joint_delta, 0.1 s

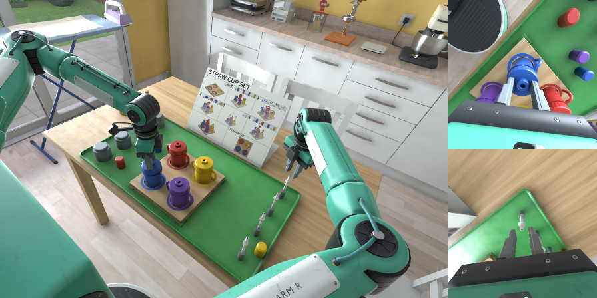R joints 97 31 -97 67 -83 89 -119, 736 -237 153, 0 0 -100, -41 -91 0, 24. L joints 108 43 -109 123 98 -78 -155, 469 158 127, 0 0 -100, 78 62 0, 33. Torso joints 513. Base. Camera 131 -329 721, 63 39 -67, 60 -80 10

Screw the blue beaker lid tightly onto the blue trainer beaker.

R500500500499500500500500 L499501499500499501499501 B500500500
